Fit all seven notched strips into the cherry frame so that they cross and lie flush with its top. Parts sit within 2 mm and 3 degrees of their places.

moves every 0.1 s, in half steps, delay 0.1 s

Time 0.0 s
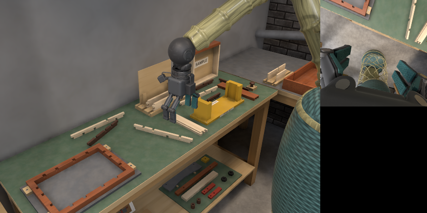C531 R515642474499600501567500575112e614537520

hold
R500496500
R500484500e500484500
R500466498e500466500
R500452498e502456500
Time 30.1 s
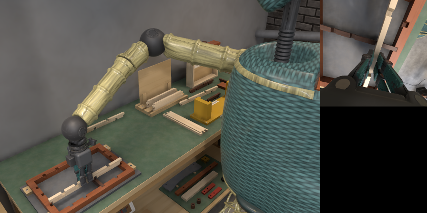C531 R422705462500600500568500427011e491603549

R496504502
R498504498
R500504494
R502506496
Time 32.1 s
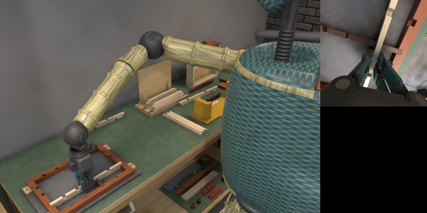C531 R422711462500600501569501427011e490605548

R500508502
R500506502
hold
hold
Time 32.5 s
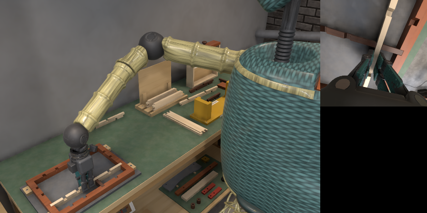C531 R422712462500600501569501427011e490606547

R500502502500500500511
Re500508504
hold
hold
R500498498
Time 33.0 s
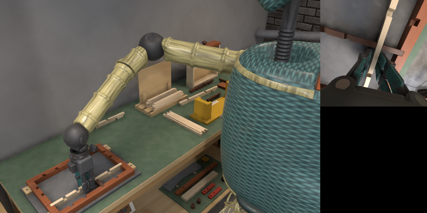C531 R422713463500600501569501427022e490607548

hold
hold
hold
R500478500
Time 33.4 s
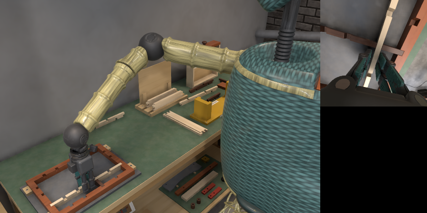C531 R422712462500600501569501427022e490607548

R504458506500502500503
R522448526500514500500e520462534
R544452550500526500500e532456556
R560464570500536500500e544454574
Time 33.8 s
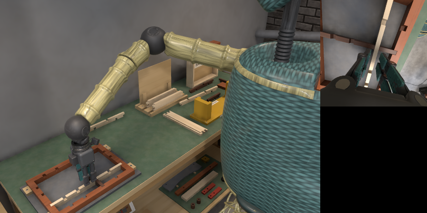C531 R425704466499600501563501423025e492601551

R568480580500542498500e550456578
R572488584500544498500e556460580
R572486584500544498500e560460578
R574486584500544498500e562462574
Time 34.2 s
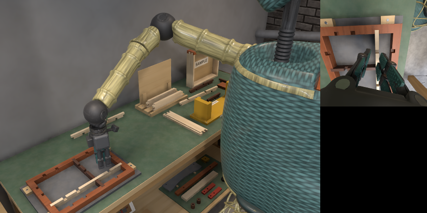C531 R440700483499600501537501407025e503591567

R574486584500544498500e564464570
R574488586500544498500e570466570
R572488584500544498500e572468566
R572486584500544498500e576470564
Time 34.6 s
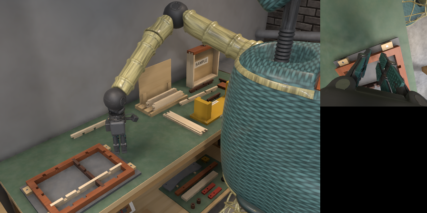C531 R455697501499600500506500400025e517583583

R572486584500544498500e580474564
R572488584502544498500e584476562
R572488584502544498500e588478558
R572488584500544498500e592480554
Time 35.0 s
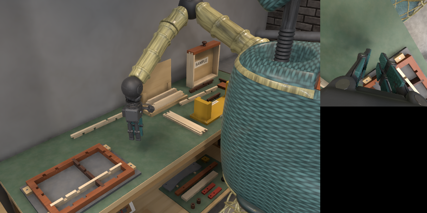C531 R471694519500600500473500404025e535577597

R572486584500544498500e598480554
R572486584502544498500e602486552
R572486584502544498500e606490548
R572488584502544498500e610492544
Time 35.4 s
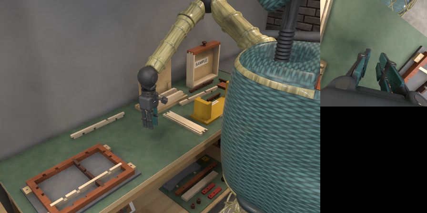C531 R486691537500600500443500418025e556573609

R572486582500544498500e614496540
R572486584500544498500e620502538
R572486584502544498500e624506534
R572488584502544498500e626512528
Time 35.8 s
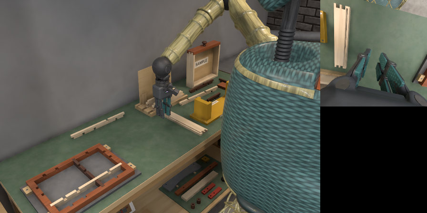C531 R502688555500600499420500440025e581573619

R572488584502544498500e630518522
R572486584502544498500e630522516
R572486584502544498500e632532512
R572486584502544498500e632540506
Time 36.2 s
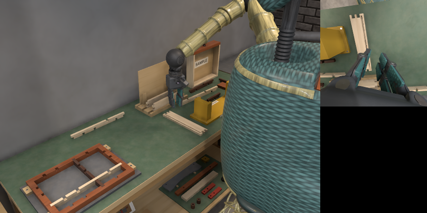C531 R517685573500600499405500470025e610577624

R572490586502544498500e636554503
R572496586502544498500e630566496
R572504584502544498500e620574490
R572514582502544498500e618590486
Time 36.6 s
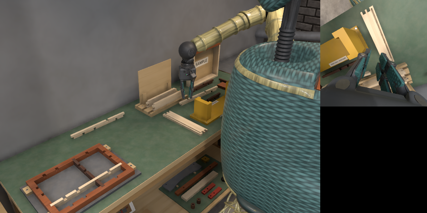C531 R533684591500600499400500502025e640589625

R572520582502544498500e610604480
R572524584502544498500e604616472
R572526584502542498500e594626466
R570526582502542498500e582628462
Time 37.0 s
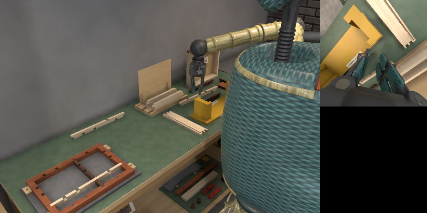C531 R548688608499600499406499534025e665612620

R570526582502542496500e572620456
R570526580502542496500
R564522574502540498500
R554526560502532498500
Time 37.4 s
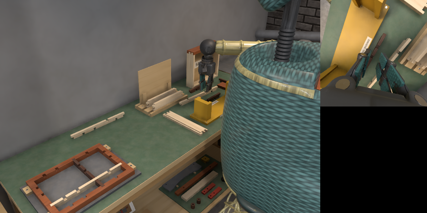C531 R563693626499600499421500561025e681639611

R540530546502524498500
R524530530504514496500
R512530514502506498500
R504526504502502498500
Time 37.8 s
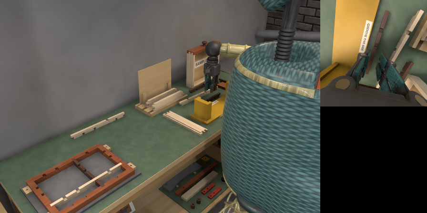C531 R570700634500600499431500572025e686649605

R502520500
R500510500
Re500510498
hold
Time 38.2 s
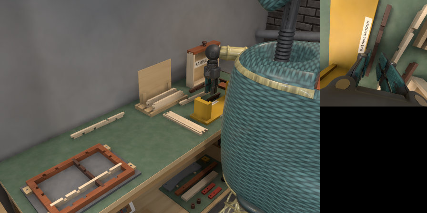C531 R571704635500600500431500573025e687649604

R500500498
hold
hold
R498498496
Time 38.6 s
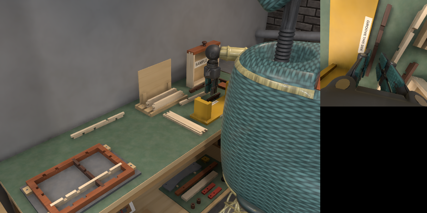C531 R571704635500600500431500573025e687650604

hold
hold
R500498498
hold
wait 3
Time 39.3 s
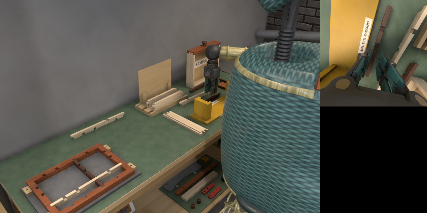C531 R570704634500600500431500573025e687650604

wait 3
R498516500
R498534500
R500546500
R500546498
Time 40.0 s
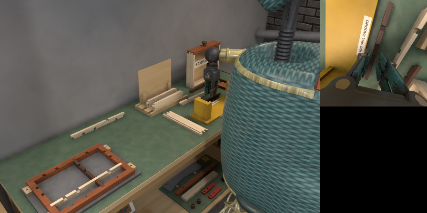C531 R570708634500600500431500573025e686649605

R500536498
R500522498e502510496
R500510498e502510496
hold
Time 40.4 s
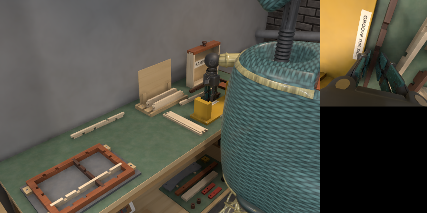C531 R570716634500600500431500573025e686649605

hold
R500500498500500500475
hold
hold
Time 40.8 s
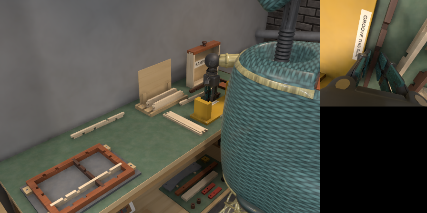C531 R570716634500600500431500573019e686650604

hold
hold
hold
R498476498
R494454494
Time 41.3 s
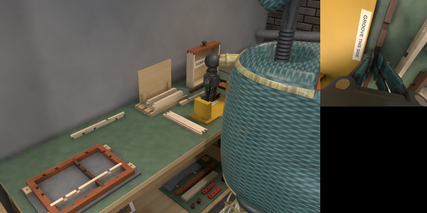C531 R570716634500600500431500573011e686650604

R476438476500506500500
R456432454500512500500e474460528
R440434438500516500500e460434540
R432442430500516500500e448408548
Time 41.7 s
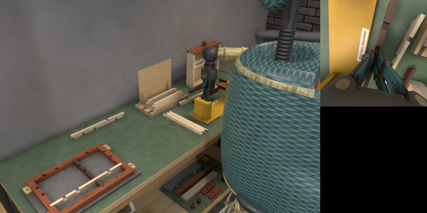C531 R564702628500600500436500577011e684645607

R430446426500518500500
R430448426498518500500
R430450428498518500500
R430454428498518502500
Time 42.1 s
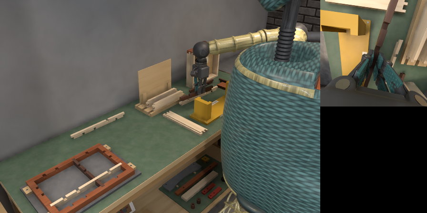C531 R550691612501600501446500584011e670620618

R428462426498518502500
R426470424498520502500
R422476420500520502500e382400510
R420478416500520502500e378414504
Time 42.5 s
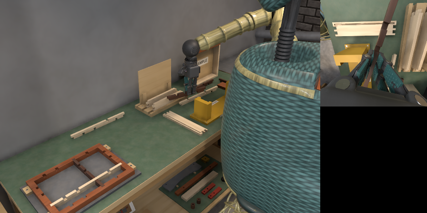C531 R534684596501600500459500591011e648592623

R420484416498520500500e374426500
R422492416498520502500e370436492
R420500418498520502500e370448488
R420504416498522502500e368456482
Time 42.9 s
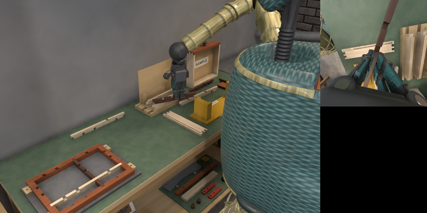C531 R518681578501600501473499596011e620574623

R418506416498522502500e366462475
R418506416500520502500e368468470
R420508416500520502500e372476464
R420508416498520502500e378482460
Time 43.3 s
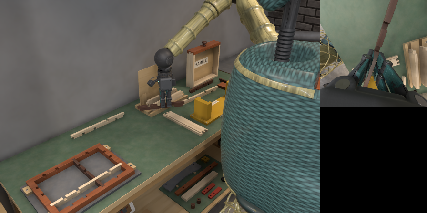C531 R501682561501600501488499599011e591565617

R420506416498520502500e382486456
R418506416500522502500e384488450
R420508416500522502500e390492446
R420508416498520502500e396498444
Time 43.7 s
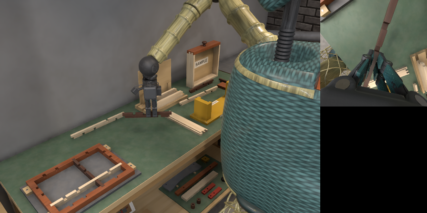C531 R484684543501600501504499600011e564561607

R418506418498520502500e400500440
R420508418500520502500e402502436
R420508416500520502500e408506434
R418506416500520502500e412508432
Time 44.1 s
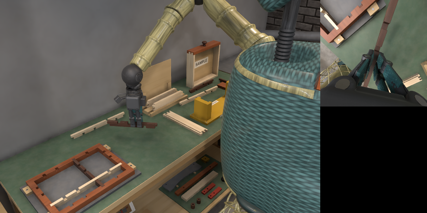C531 R467686525501600501518499598011e542561594

R420508416498522502500e416512430
R420506416498522502500e422512428
R420508418500520502500e424516426
R420506418500520502500e428520426
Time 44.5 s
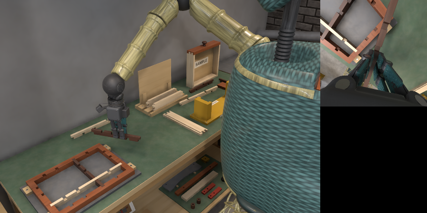C531 R451687507501600500534500594011e524563578

R420506416500520502500e432522424
R420508418500520502500e436524420
R420508416500520502500e440526418
R420508416500520502500e444528418
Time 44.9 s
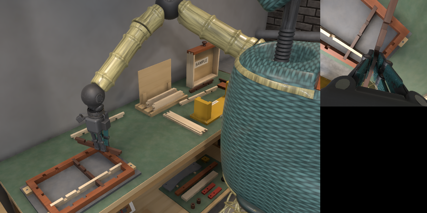C531 R434689490501600500547499588011e509568561

R420506418500522502500e446532418
R420506418500522502500e450534416
R420508418498520502500e454538414
R420508418500520502500e458542410
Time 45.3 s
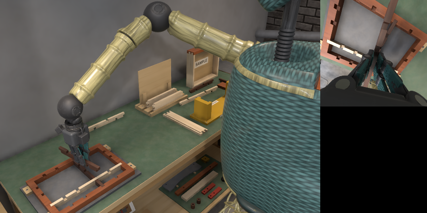C531 R417690472501600500561499580011e497575543

R424508420500520502500e460546412
R428512426500518504500e466546416
R446526446500514504500e472548434
R468544468500508502500
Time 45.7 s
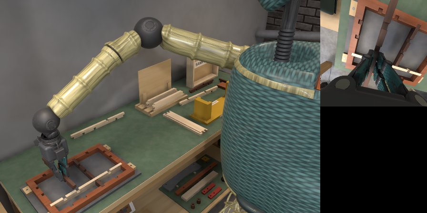C531 R401693455501600500571499570011e488585524

R486546488
R496538498
R498528502e496520502
R500524502e496526510
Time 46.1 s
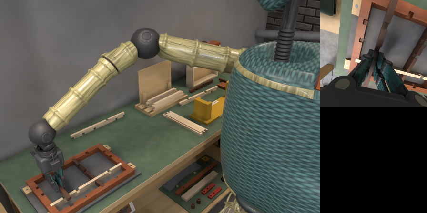C531 R399702452501600500573500569011e485593518

R500516502e498518510
Re500506506
hold
hold
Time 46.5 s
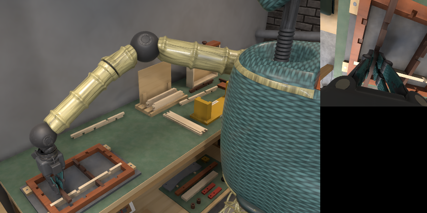C531 R399705453500600500573500569011e484597519

hold
hold
hold
R502500502
hold
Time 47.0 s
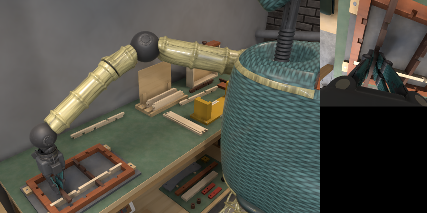C531 R399705453500600500573500569011e484597519

hold
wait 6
R500506502
R498512502
R498512498500500502500
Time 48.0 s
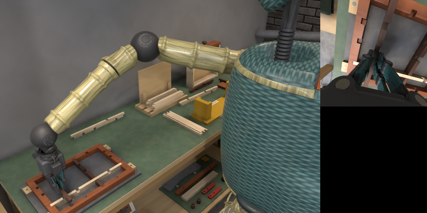C531 R399705453500600500573500569011e484597519

R500506494
R504504496
R504506500
R504508504
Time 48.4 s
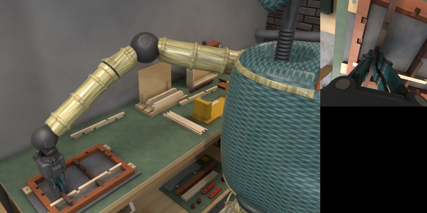C531 R399707452499600500573500569011e484597519

R504510504
R498508502
R494508500
R496508498
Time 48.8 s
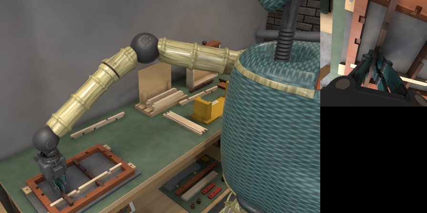C531 R399709453500600500573500569011e484598519

R498504496
R502502496
R504504496
R504504500500500500500
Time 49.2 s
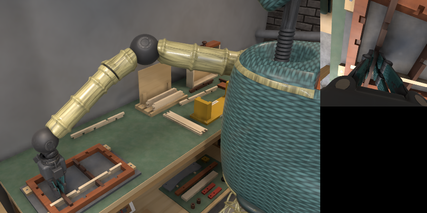C531 R399710453500600500573500569011e484599518

R502502504
R500504504
R496504502
R498504500e498514504
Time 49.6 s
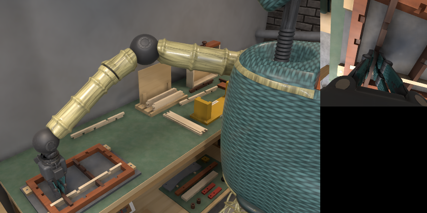C531 R399711453500600500573500569011e484599519

R498504498e498520510
R500506498e500522516
R502508498e500518514
R502508500e498514508
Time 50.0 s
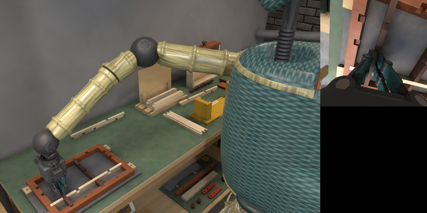C531 R399712453500600500573500569011e483603520

R500508500
R500506500
hold
hold
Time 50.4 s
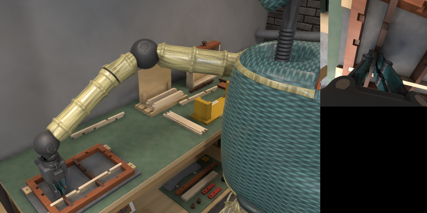C531 R399713453499600500573500569011e483604521

R500504500500500500511
R500502500
hold
hold
hold
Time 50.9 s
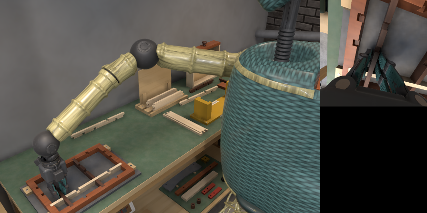C531 R399713453499600500573500569022e483604521

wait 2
R500478500
R504458504500502500510
R520450526500506500500e514456536
R540454550500512500500e524446564
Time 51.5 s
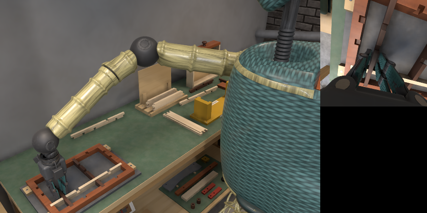C531 R399709453499600500573500568023e484601522

R556470574500516498500
R566486582500520498500
R568496584500522498500e538452582
R568496586500522498500e540456580
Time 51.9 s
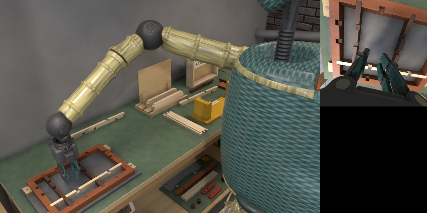C531 R410702467499600501580500560032e490588536

R570498588500520498500e544456578
R570496588500520498500e548456574
R570496586500522498500e548460570
R568496586500522498500e550460566
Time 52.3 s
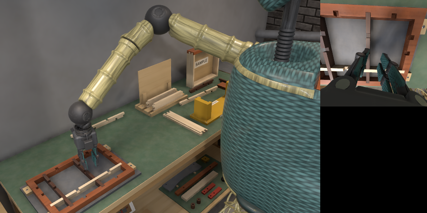C531 R425702485499600500588501547032e499579553

R568496586500520500500e552462562
R570498586500520498500e556464562
R570496586500522498500e556466558
R568496586500522498500e558468556
